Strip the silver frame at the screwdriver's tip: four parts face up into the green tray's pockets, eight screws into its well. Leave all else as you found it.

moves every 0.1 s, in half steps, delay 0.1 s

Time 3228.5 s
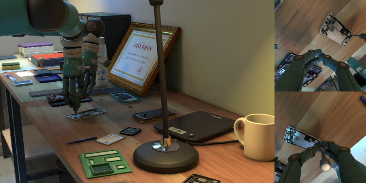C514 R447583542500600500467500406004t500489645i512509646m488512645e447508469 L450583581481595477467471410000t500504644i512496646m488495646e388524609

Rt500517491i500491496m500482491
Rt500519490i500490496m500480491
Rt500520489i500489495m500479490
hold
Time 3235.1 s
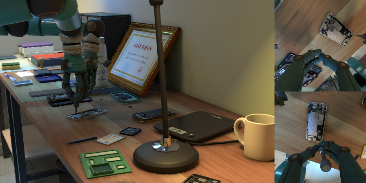C514 R447581543500600499567500426003t500490644i512508646m488512645e446500472 L450583581480595477467471410000t500504644i512496646m488495646e388524608

R502510498500522500500e500498500
R502510500t500517492i500491497m500482492
R500508500t500513494i500494498m500484493
R500504500
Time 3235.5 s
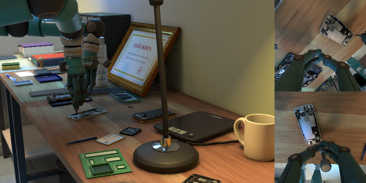C514 R447583543499600499553500415004t500490645i512508646m488512645e446500472 L450583581481595477467471410000t500504644i512496646m488495646e388524609

R498506500
R500504500
R500506500
Rt500516492i500492496m500483492
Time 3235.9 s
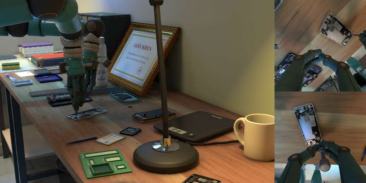C514 R447583543500600500553500415004t500489645i512508646m488512645e446501472 L450583581481595477467471410000t500504644i512496646m488495646e388524609

Rt500518491i500491496m500481492
Rt500520489i500489495m500480490
hold
hold
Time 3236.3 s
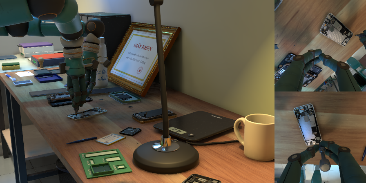C514 R447583543500600500553500415003t500490644i512508646m488512645e446501472 L450583581481595477467471410000t500504644i512496646m488495646e388524609

R498504500500476500500
R498504502500450500500
R498504502500430500500 Li500501500
R496504503500420500500e500502502
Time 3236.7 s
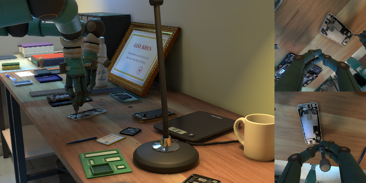C514 R447583543500600500571500430003t500490644i512508646m488512645e447502472 L450583581481595477467471410000t500504644i512496646m488495646e388524609

R496504501500414500500
R496504501500414500500 Li500502499
R496504501500414500500
R496504499500414500500e500502500
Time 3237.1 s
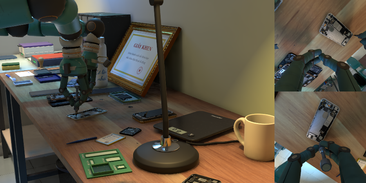C514 R446583544500600500599500484003t500490644i512508646m488512645e447503472 L450583581481595477467471410000t500504644i512496646m488495646e388524609

R498504498498414500500
R498504498498414500500
R497504496500414500500
R497504496500420500500
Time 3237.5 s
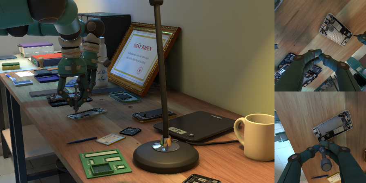C514 R446583544500600500593500538003t500490644i512508646m488512645e447503472 L450583581480595477467471410000t500504644i512496646m488495646e388524608

R498504498500450502500e500500500
R500504498500480502500
hold
hold
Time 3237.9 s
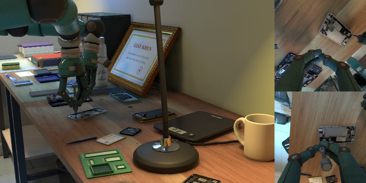C514 R445583543500600500572500570003t500490644i512508646m488512645e447503471 L450583581481595477467471410000t500504644i512496646m488495646e388524608

hold
R500504500498496500500
R500504498498472500500
R498504498500442500500
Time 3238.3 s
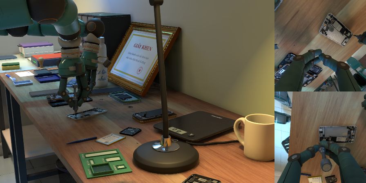C514 R445583543500600500571500571003t500490644i512508646m488512645e447503472 L450583581481595477467471410000t500504644i512496646m488495646e388524608

R497504496500418500500
R499504494500402500500e501504494
R499504496500396500500
R499504496500396500500
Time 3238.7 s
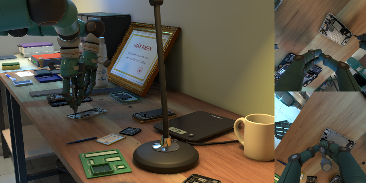C514 R445583543500600500523500597003t500490644i512508646m488512645e447504471 L450583581481595477467471410000t500504644i512496646m488495646e388524608

R501504496498396500500e500500498
R503504493498396500500
R503504495500396500500
R503504495500404500500
